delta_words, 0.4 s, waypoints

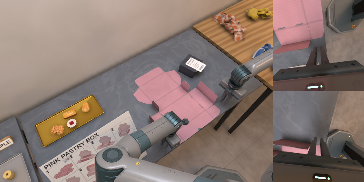R 497 1018 604, 3 100 2, 60 -1 -80, 15. L 120 1017 345, -3 100 -3, 53 -1 -85, 15. Base. Camera 1057, -2 83 56, 100 2 0

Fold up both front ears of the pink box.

R left 19 down 14 near 11 ccw 2 L right 17 down 14 away 13 cw 2 B500500500
